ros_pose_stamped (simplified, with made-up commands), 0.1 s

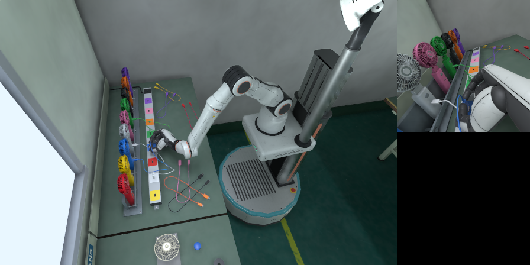R 755 -69 52, 82 -15 -55, -17 -98 0, 0, tips 25 51 154, 26 81 157, 9 64 88, -14 61 79, -31 60 72. Base. Camera 669 787 1137, -15 -62 -77, -97 24 -1
pose: {position: {x: 0.7549, y: -0.0690, z: 0.0515}, orientation: {x: 0.877, y: -0.078, z: 0.473, w: 0.041}}
gripper: {position: 0.0004}
thumb: {thumb_x: 0.0247, thumb_y: 0.0509, thumb_z: 0.1535}
index: {index_x: 0.0256, index_y: 0.0815, index_z: 0.1565}
middle: {middle_x: 0.0094, middle_y: 0.0638, middle_z: 0.0885}
ring: {ring_x: -0.0142, ring_y: 0.0612, ring_z: 0.0791}
little: {little_x: -0.0312, little_y: 0.0597, little_z: 0.0716}
base: {forward: 0.0000, left: 0.0000, turn_left: 0.000}

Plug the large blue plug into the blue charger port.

pose: {position: {x: 0.7548, y: -0.0686, z: 0.0498}, orientation: {x: 0.877, y: -0.078, z: 0.473, w: 0.041}}
gripper: {position: 0.0000}
thumb: {thumb_x: 0.0266, thumb_y: 0.0685, thumb_z: 0.1456}
index: {index_x: 0.0287, index_y: 0.0650, index_z: 0.1471}
middle: {middle_x: 0.0094, middle_y: 0.0642, middle_z: 0.0887}
ring: {ring_x: -0.0144, ring_y: 0.0615, ring_z: 0.0789}
little: {little_x: -0.0308, little_y: 0.0595, little_z: 0.0719}
base: {forward: 0.0001, left: 0.0001, turn_left: 0.000}
